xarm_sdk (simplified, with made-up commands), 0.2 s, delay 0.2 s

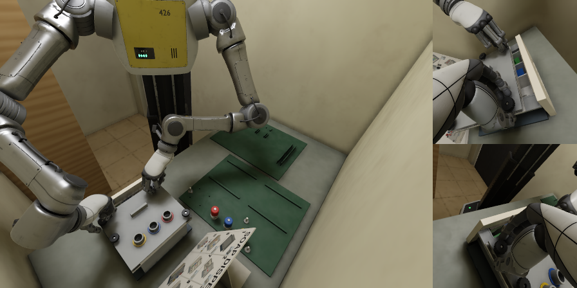R 570 -207 134, 1 1 -100, -93 36 -1, 33, tips 14 26 134, 25 75 136, 7 75 135, -11 44 71. L 447 -46 131, -1 0 -100, -76 65 1, 32, tips 15 -26 134, 26 -75 135, 7 -75 135, -11 -43 71. Base. Camera 923 49 752, -72 18 -67, 19 98 6
right.set_servo_cartesian([570.3, -207.3, 133.8, -179.5, 0.8, -111.4])
right.set_gripper_position(272)
right.move_thumb(14.5, 25.8, 134.1)
right.move_index(25.1, 75.2, 135.5)
right.move_middle(6.6, 75.0, 135.4)
right.move_ring(-10.6, 43.6, 70.9)
left.set_servo_cartesian([447.2, -45.6, 131.1, 179.5, -0.7, -130.4])
left.set_gripper_position(266)
left.move_thumb(14.6, -26.2, 134.1)
left.move_index(25.6, -74.6, 134.9)
left.move_middle(7.1, -75.1, 134.9)
left.move_ring(-11.0, -43.2, 71.3)
base.move(0.0, 0.0, 0.0)

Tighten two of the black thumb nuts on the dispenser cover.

right.set_servo_cartesian([569.6, -206.8, 134.1, -180.0, 0.1, -78.1])
right.move_thumb(14.2, 25.4, 134.2)
right.move_index(25.2, 75.0, 135.5)
right.move_middle(6.6, 74.2, 135.4)
right.move_ring(-10.6, 44.1, 70.4)
left.set_servo_cartesian([445.9, -47.5, 131.7, 179.9, 0.1, -96.7])
left.move_thumb(14.6, -26.9, 134.1)
left.move_middle(7.1, -75.5, 135.0)
left.move_ring(-11.1, -43.7, 70.6)
